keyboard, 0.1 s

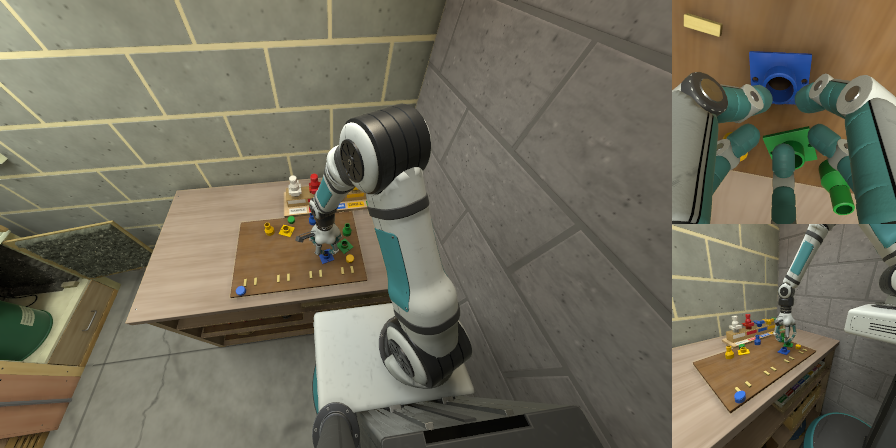R -37 787 454, 1 100 0, 50 -1 87, 38, tips 0 -27 147, 25 -9 146, 16 22 147, -16 21 147, -26 -9 147. Base. Head -7 54. Camera 876, 0 81 58, 100 0 0

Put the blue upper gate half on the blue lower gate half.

> a1 f2 s2 e1
